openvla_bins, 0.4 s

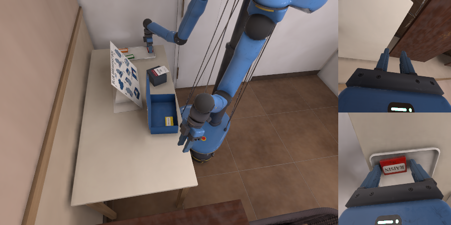R -171 -560 1623, -2 59 80, 26 78 -57, 80. L 63 146 801, -30 81 50, 47 58 -67, 32. Base. Camera 1002, 3 -59 -80

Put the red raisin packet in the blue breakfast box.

128 130 132 128 128 128 193 128 128 128 128 128 128 87 128 128 128
